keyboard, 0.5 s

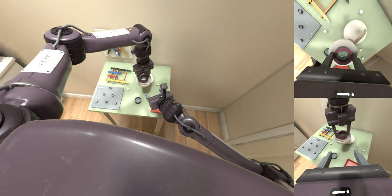R 36 564 331, -30 58 76, 93 0 37, 72. L -21 614 473, 0 100 0, 84 0 54, 59. Camera 758, 0 88 47, 100 0 0

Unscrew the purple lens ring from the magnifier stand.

L> r1 q58 x10
